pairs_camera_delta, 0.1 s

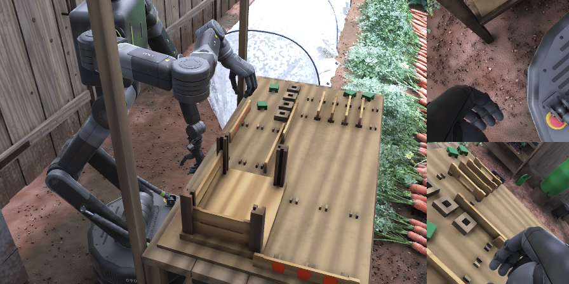R 97 -171 1399, 1 82 57, 98 11 -17, 17, tips 15 31 124, 21 63 126, 4 63 125, -12 63 121, -28 65 109. L -128 124 2024, -63 56 53, -75 -61 -25, 42, tips 15 -18 125, 21 -75 125, 4 -75 125, -12 -76 122, -27 -78 109. Base. Camera 1672, -1 -82 -57

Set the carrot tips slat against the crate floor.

R: position x=+1 y=+35 z=+25 rotation rx=+0.1 ry=+0.1 rz=-0.1 grip=+1 thumb thumb_x=+0 thumb_y=+0 thumb_z=+0 little little_x=+0 little_y=+0 little_z=+0 | L: position x=+0 y=+0 z=+0 grip=-1 thumb thumb_x=+0 thumb_y=+0 thumb_z=-1 index index_x=+0 index_y=+0 index_z=+0 middle middle_x=+0 middle_y=+0 middle_z=+0 ring ring_x=+0 ring_y=+0 ring_z=+0 little little_x=+0 little_y=+0 little_z=+0 | base forward=+0 left=+0 turn_left=+0.0
